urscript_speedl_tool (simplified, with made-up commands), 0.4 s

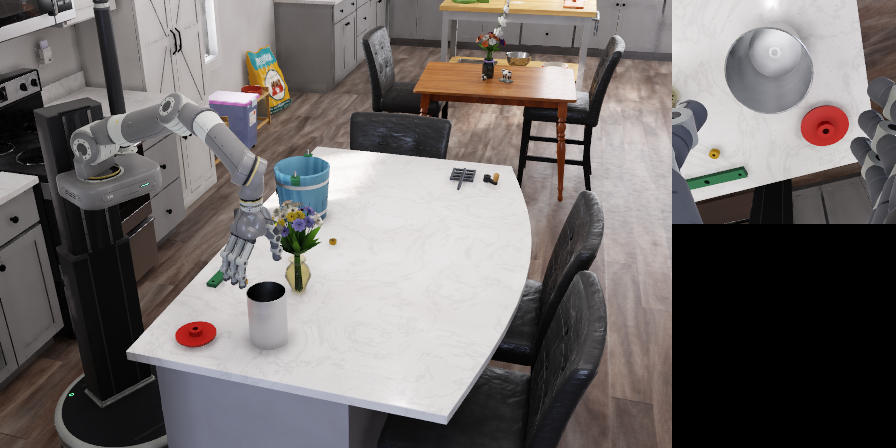R -231 985 1677, 0 100 0, -65 0 -76, 135, tips 0 -80 176, 30 78 178, 0 78 178, -30 78 178. Base. Camera 1234, -1 46 89, 100 1 0

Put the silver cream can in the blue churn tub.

speedl(in_tool([0.026, -0.035, 0.091, 0.00, 0.00, 0.00]), a=5)
rq_move(28)
set_thumb([0.000, 0.000, 0.000])
set_index([0.000, 0.000, 0.000])
set_middle([0.000, 0.000, 0.000])
set_ring([0.000, 0.000, 0.000])
set_base([0.000, 0.000, 0.000])
